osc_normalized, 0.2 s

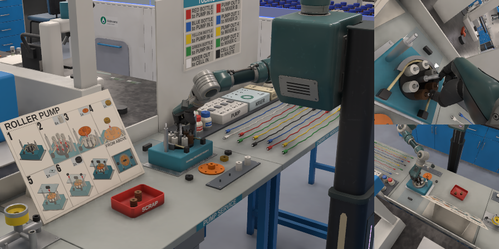R 544 -126 97, -1 -24 -97, 100 -1 0, 7, tips 15 31 124, 15 62 125, 6 44 70, -9 40 61, -20 39 55. Base. Camera -528 1342 768, 55 -76 -33, -81 -59 0

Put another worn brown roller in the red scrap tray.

[0.000, 0.000, 0.000, 0.000, 0.000, 0.000, 1.00, 0.000, 0.000, 0.000, 0.000, 0.000, 0.000, 0.000, 0.001, -0.016, 0.001, -0.001, -0.016, -0.003, 0.000, -0.009, 0.000, 0.000, 0.000]
